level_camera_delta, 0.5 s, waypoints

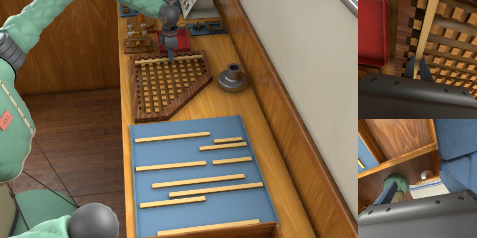R -146 797 330, 0 100 0, 2 0 -100, 110. L -35 990 1408, 1 100 0, 14 0 -99, 15. Base. Camera 1871, 0 70 71, 100 0 0

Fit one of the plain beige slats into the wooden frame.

R500500500 L501503501500500501485 B500500500
